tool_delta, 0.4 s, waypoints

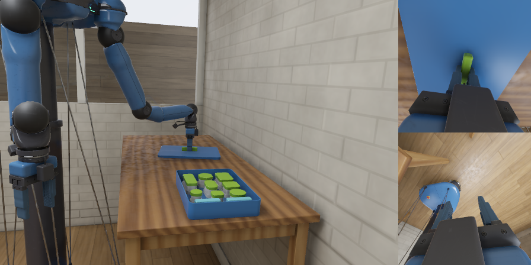R -386 328 679, 0 100 0, -36 0 -93, 62. L -39 400 1657, 0 100 0, 2 0 -100, 18. Base. Camera 434, 1 18 98, 100 -4 0

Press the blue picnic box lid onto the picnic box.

R500500500 L507549440500501512483 B500500500
